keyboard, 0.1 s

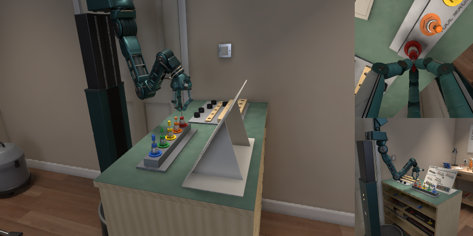R -3 340 1106, -4 100 1, -96 -4 29, 7, tips 0 -11 152, 10 6 152, -11 6 152. Base. Camera 1332, -2 33 94, 100 7 0

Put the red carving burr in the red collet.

> f6 w1 x7 index 0 0 1
